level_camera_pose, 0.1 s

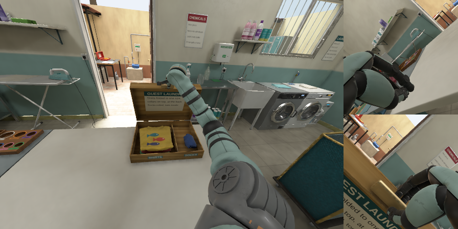R -7 225 682, -7 87 48, -13 -49 86, 13, tips 14 29 102, 18 54 104, 4 56 104. L -423 513 -52, -35 82 45, 51 57 -64, 0, tips 11 -41 100, 21 -40 103, 2 -39 105. Base. Head -49 29. Camera 1427, 4 53 85, 100 -7 0
R498556420493587548487451586013t500500500i500500500m500500500 L394628237465582545551557436000t500500500i500500500m500500500 B500500500 E500500

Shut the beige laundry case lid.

R498557419493587549487451586026t499491502i500505501m500503501 Lt495504501i500501500m499498501 E501500
